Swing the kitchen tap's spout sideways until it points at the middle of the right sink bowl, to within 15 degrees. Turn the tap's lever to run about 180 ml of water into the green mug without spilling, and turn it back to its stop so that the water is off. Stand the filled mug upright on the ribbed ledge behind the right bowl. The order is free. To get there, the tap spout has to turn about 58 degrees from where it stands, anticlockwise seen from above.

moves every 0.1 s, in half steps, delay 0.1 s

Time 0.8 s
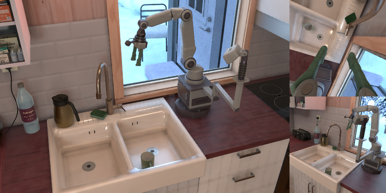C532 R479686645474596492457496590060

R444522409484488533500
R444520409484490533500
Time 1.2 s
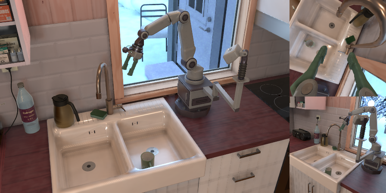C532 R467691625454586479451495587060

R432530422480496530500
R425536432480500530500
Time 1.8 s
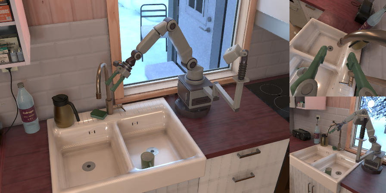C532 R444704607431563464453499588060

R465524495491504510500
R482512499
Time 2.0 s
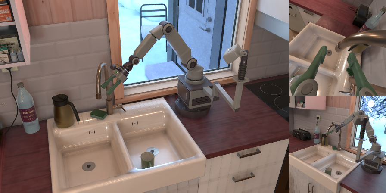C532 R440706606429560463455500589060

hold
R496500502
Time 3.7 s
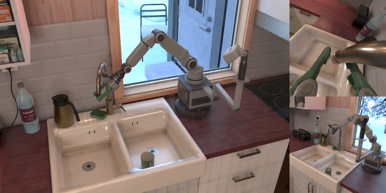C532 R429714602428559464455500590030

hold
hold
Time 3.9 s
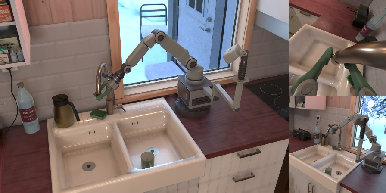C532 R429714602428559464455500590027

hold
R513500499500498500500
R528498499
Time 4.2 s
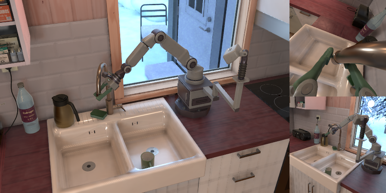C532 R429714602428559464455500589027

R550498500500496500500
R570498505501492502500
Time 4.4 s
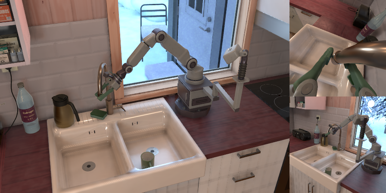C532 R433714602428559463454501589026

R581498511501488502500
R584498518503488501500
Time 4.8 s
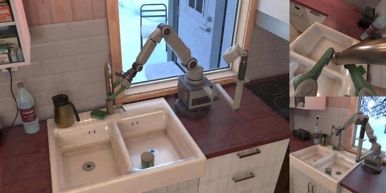C532 R451714604433559455446502584023

R576498539503480503493
R573498545503480503500
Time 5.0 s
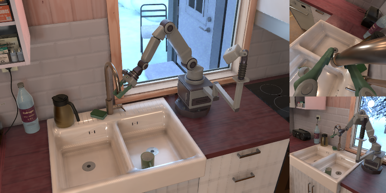C532 R460714608436559450440502580022

R567498550503480503500
R560498548504480505500
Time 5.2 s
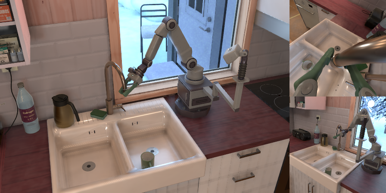C532 R468714613441559445433503575022

R545498539503484503500
R530498524503490503539
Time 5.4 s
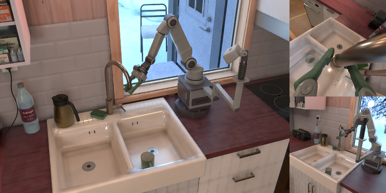C532 R473714618445559441428502569021

R515498509
R507498501
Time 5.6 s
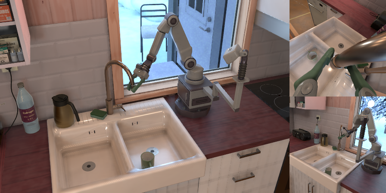C532 R476714620448559439425502566030

hold
hold
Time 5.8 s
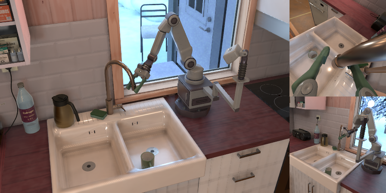C532 R477714620447559439425501567061

hold
hold
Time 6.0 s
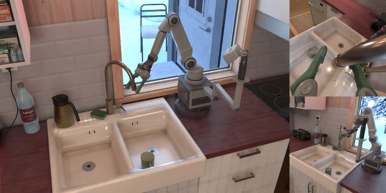C532 R476714620446559440426501567061

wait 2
R506508508502502499500
R516520513505502496540
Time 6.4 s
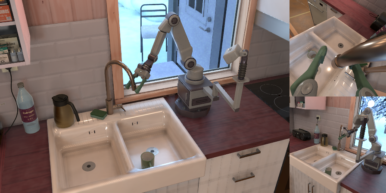C532 R476714621446559440426500567061

R529544501510500487500
R537566484514498481500
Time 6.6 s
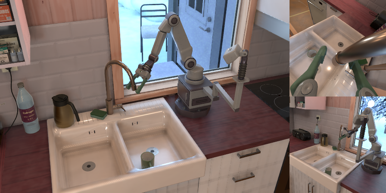C532 R479717622447562442426500568074

R538578462512492486500
R536582441506488493500
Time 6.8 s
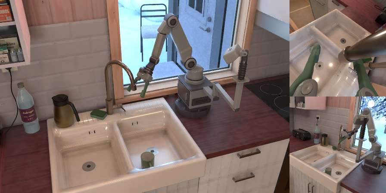C532 R483724619452568445426502567100

R536584432505486496500
R534582431508486494500
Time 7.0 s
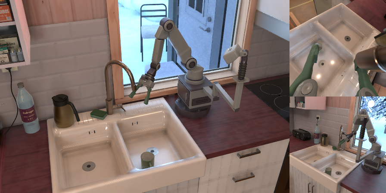C532 R487734612456570444423502563100

R534582431510486493500
R534582431512486493500
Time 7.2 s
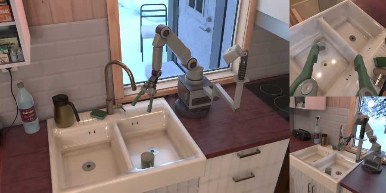C532 R490743605461573444419502559100

R534582433512488493500
R535582435511488491500
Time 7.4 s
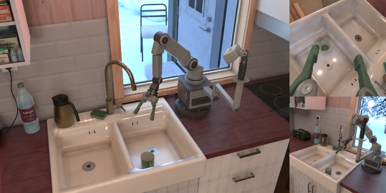C532 R494752597465576446417501555100

R531588441512488493500
R526592448515492494500
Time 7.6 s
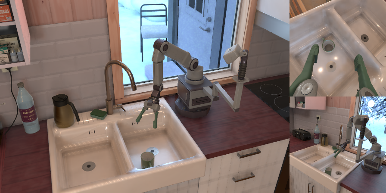C532 R498761590470580448414502552100

R522598460513494495500
R515596474511498495500
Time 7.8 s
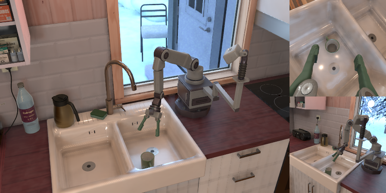C532 R500771585473583451413501549100

R507582486509500496500
R502560495507502497500
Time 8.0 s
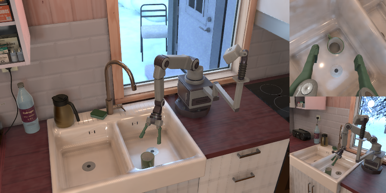C532 R501782583474585455413500549100

R502534499
R501514502
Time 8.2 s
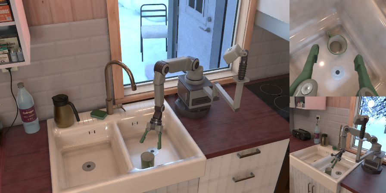C532 R502787582475587457413500550100

hold
hold
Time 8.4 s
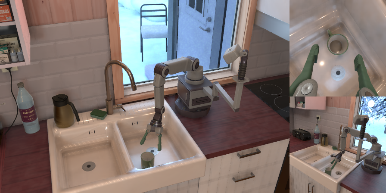C532 R502788582475587457413500550100

hold
R498506496
R496518491
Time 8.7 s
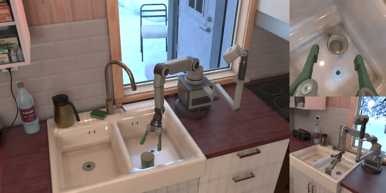C532 R502788582475587457413500550100

R492534482
R487548475
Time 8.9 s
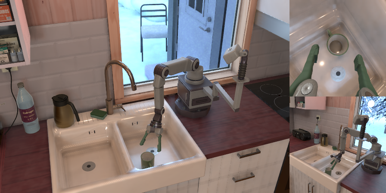C532 R501791581475587457413500550100

R486552473
R487550475
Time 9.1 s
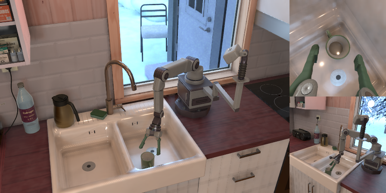C532 R499796578475587457413500550100

R487546475500498500500
R488544477
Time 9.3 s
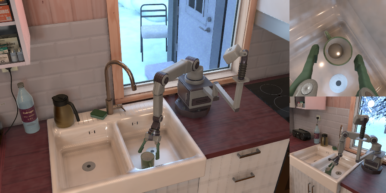C532 R498802575475587457413500549100

R491532484
R493522490
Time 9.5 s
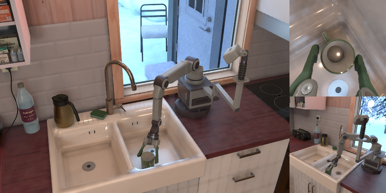C532 R497807573476587457413500549100

R495510493
R499504498
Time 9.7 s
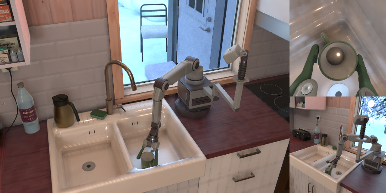C532 R496808572475587456413500549100

hold
R500500500500500500468
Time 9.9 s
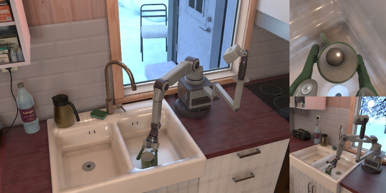C532 R496808572475587457413500549100

hold
hold
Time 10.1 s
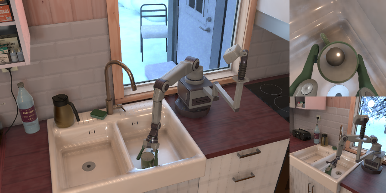C532 R496808572475587456413500549094

hold
hold
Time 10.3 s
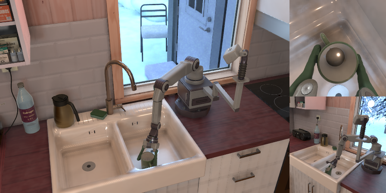C532 R496808572476587456413500549090

hold
R499490503
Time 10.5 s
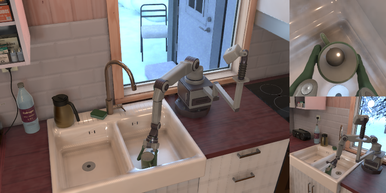C532 R496808572476587456413500549090

R496480510500502500500
R487472530500508500500
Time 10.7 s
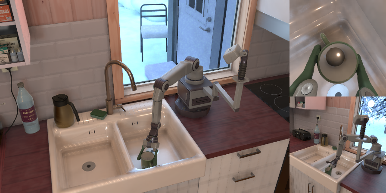C532 R496806573475587457413500549090

R481472552500516500500
R473480575500522500500
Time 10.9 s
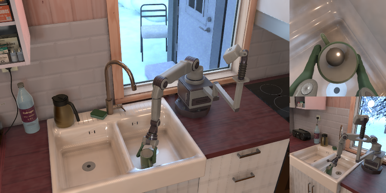C532 R494803578473587458416500554090

R468492588500528500500
R464500594500532500500
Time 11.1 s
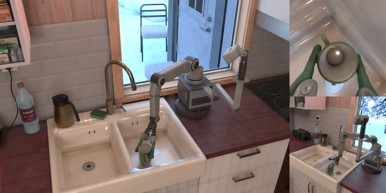C532 R490803588469587461422500562090

R464500594500532500500
R467500595500532500500
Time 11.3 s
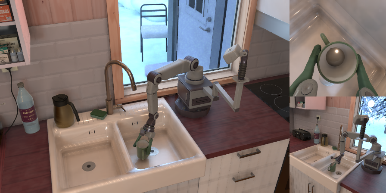C532 R486803598465587465430500571090

R467500595500534500500
R471502584502530499500
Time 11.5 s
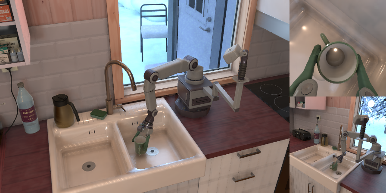C532 R483803608461587469439501579090

R475504569502524499500
R482514549501518502500
